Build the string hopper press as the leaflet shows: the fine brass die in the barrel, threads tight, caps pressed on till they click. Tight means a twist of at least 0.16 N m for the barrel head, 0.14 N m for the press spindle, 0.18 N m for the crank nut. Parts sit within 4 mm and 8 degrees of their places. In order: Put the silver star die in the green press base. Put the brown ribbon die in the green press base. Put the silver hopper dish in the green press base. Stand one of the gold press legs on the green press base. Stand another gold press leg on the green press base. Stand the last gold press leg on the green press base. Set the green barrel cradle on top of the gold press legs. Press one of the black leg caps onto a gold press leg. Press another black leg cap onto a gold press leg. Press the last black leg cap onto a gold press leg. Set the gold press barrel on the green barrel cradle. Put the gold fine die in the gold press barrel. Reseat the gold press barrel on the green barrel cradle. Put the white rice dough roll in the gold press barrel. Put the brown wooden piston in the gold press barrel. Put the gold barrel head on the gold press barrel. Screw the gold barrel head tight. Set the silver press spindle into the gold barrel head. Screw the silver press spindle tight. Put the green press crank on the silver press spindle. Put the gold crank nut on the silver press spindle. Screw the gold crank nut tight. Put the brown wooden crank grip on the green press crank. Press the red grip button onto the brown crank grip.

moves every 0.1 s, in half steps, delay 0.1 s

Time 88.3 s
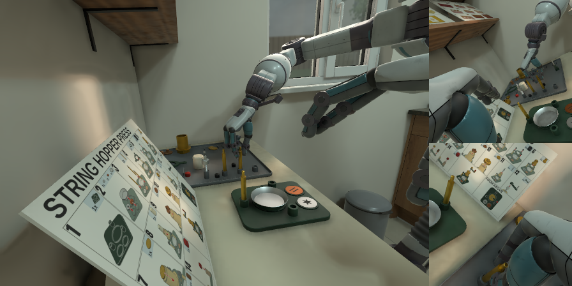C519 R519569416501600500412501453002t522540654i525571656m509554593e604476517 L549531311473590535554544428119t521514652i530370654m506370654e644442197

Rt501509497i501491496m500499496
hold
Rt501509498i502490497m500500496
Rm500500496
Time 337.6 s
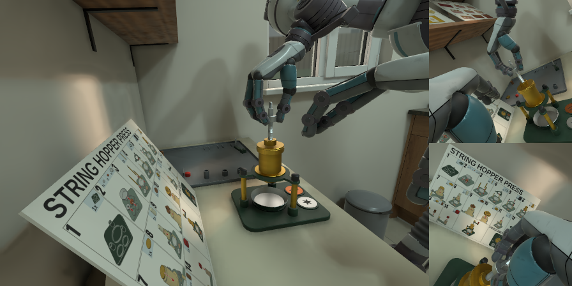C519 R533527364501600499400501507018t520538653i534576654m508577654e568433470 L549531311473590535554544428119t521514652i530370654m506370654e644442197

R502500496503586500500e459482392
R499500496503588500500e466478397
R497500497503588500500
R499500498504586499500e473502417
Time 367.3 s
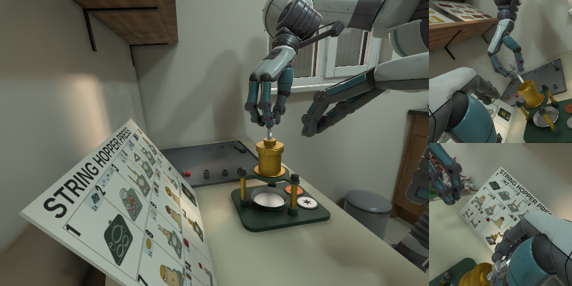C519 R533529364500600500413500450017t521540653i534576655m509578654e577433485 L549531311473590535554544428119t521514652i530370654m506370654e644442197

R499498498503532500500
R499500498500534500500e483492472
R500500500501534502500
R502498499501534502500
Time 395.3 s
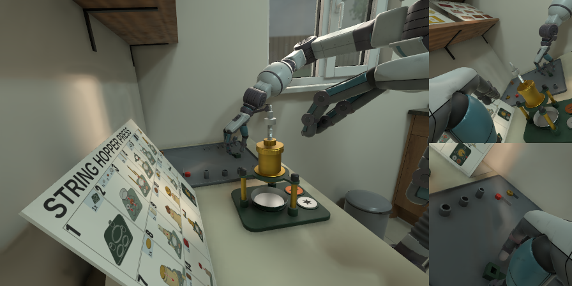C519 R519578457500600501407501463022t521529653i523588655m509554593e626473528 L549531311473590535554544428119t521514652i530370654m506370654e644442197

R499440498
R499452498
R499480498
hold
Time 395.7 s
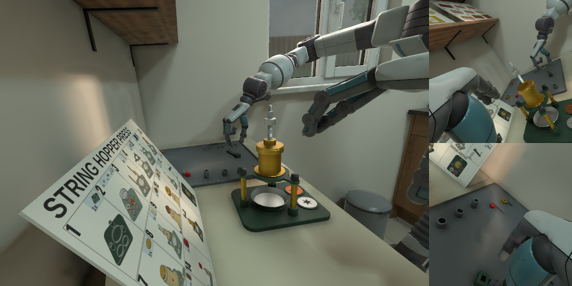C519 R519569456500600501407501463022t521529653i523588655m509554593e629472529 L549531311473590535554544429119t521514652i530370654m506370654e644442197

R497506500
hold
R500500500
hold
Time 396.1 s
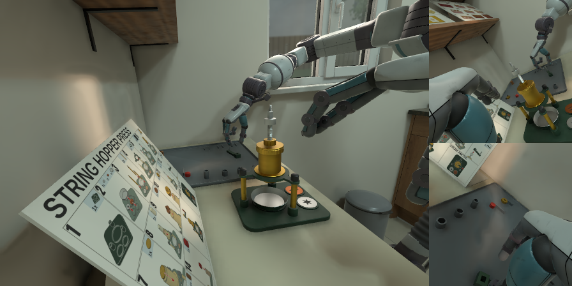C519 R519570456501600501407501463022t521529653i523588655m509554593e629472529 L549531311473590535554544428119t521514652i530370654m506370654e644442197

R502506499
R503520500500496500500
R503532500500494500500
R501538502500494500500e489500496
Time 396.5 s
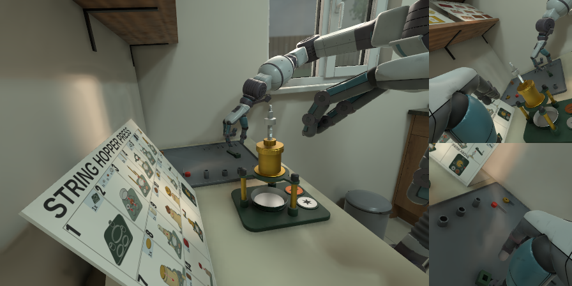C519 R520573456501600501408501461022t521529653i523588655m509554593e628473529 L549531311473590535554544428119t521514652i530370654m506370654e644442197

R503536500498494501500
R503530500498494501500
R504524502
R500510500
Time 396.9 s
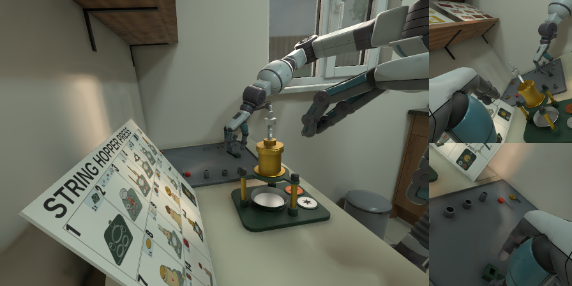C519 R520580457500600500410500457022t521529653i523588655m509554593e626473528 L549531311473590535554544428119t521514652i530370654m506370654e644442197

hold
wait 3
R500500500502500499500
R500504500
R500508500
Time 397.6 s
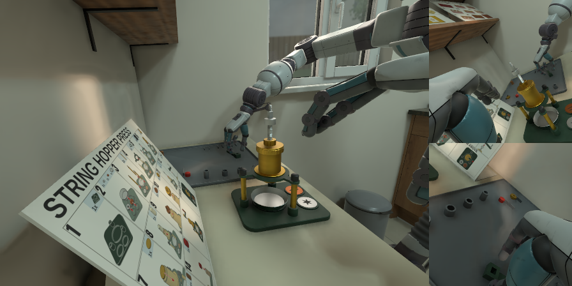C519 R520580457501600501410501457022t521529653i523588655m509554593e626473528 L549531311473590535554544428119t521514652i530370654m506370654e644442197

R500512500
R500512500
R500512500
R500510500
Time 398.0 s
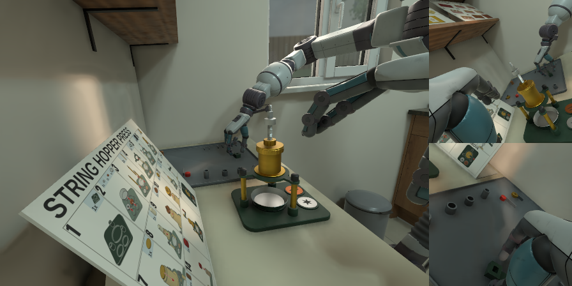C519 R520582456501600501410501457022t521529653i523588655m509554593e625474528 L549531311473590535554544428119t521514652i530370654m506370654e644442197

R500510500
R498510501
R498512501
R500512500
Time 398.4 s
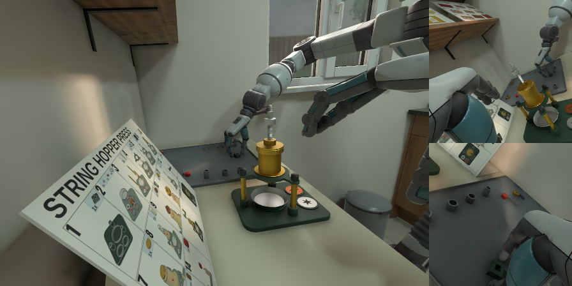C519 R520584457501600501410501457022t521529653i523588655m509554593e624475527 L549531311473590535554544428119t521514652i530370654m506370654e644442197

R502512499
R500500500
R501500502
hold
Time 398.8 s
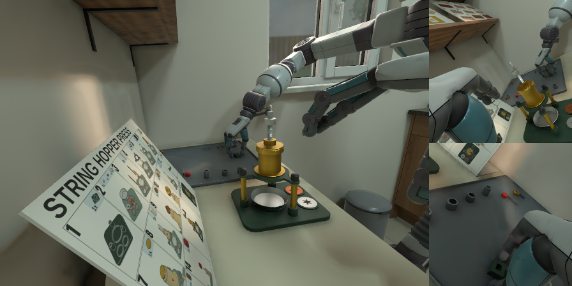C519 R520585457500600501409501457022t521529653i523588655m509554593e624475527 L549531311473590535554544428119t521514652i530370654m506370654e644442197

hold
Ri499500500
hold
R500500500t500501500i500498500
Rt500504500i500496500
R502498499500498500500
Rt500504500i500495500
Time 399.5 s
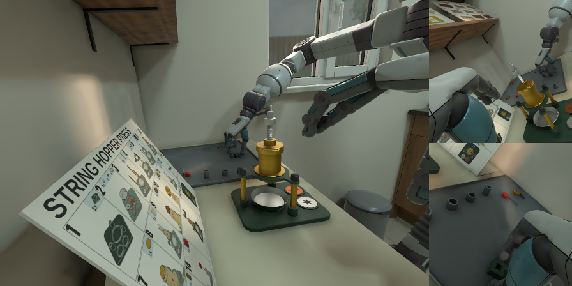C519 R520585457501600501410501457019t521531653i522586655m509554593e624475527 L549531311473590535554544428119t521514652i530370654m506370654e644442197

Rt500503500i500495500
Rt500503500i501495500
Rt500503500i501495500
Rt500503500i501495500
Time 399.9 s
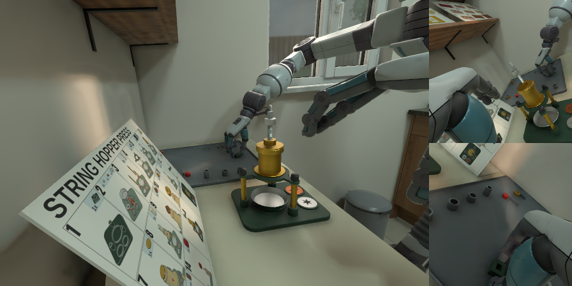C519 R520585456500600501410501457012t521535653i523580655m509554593e624475527 L549531311473590535554544428119t521514652i530370654m506370654e644442197

Rt500503500i500501500
Rt500503500
R501500502i500495499
Rt501512497i502484496m500500497
